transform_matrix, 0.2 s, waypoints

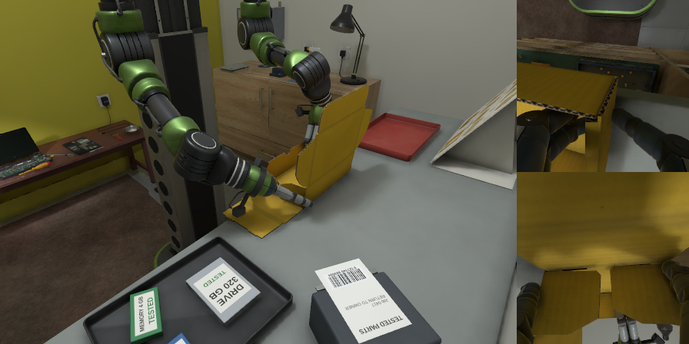R 429 -98 28, -1 77 -64, -100 -2 0, 126, tips 0 -75 146, 12 69 149, -12 80 144. L 392 124 29, 13 -22 -97, 3 98 -22, 11, tips 0 16 143, 12 -12 145, -12 -12 144. Base. Camera 794 -556 435, -59 62 -52, 74 68 -3
right matrix: 0.016 -1.000 -0.013 0.429 -0.642 -0.020 0.767 -0.098 -0.767 -0.004 -0.642 0.028; gripper: 0.126; thumb: 0.000 -0.075 0.146; index: 0.012 0.069 0.149; middle: -0.012 0.080 0.144
left matrix: -0.991 0.031 0.131 0.392 0.002 0.976 -0.220 0.124 -0.134 -0.217 -0.967 0.029; gripper: 0.011; thumb: 0.000 0.016 0.143; index: 0.012 -0.012 0.145; middle: -0.012 -0.012 0.144
base: 0.000 0.000 0.000

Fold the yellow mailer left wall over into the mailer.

right matrix: 0.012 -1.000 -0.011 0.428 -0.640 -0.016 0.768 -0.096 -0.768 -0.003 -0.640 0.027; gripper: 0.117; thumb: 0.000 -0.072 0.147; index: 0.012 0.067 0.149; middle: -0.012 0.077 0.145
left matrix: -0.991 0.033 0.132 0.393 0.003 0.975 -0.223 0.122 -0.136 -0.221 -0.966 0.030; gripper: 0.000; thumb: 0.000 0.001 0.137; index: 0.012 -0.005 0.143; middle: -0.012 -0.005 0.142
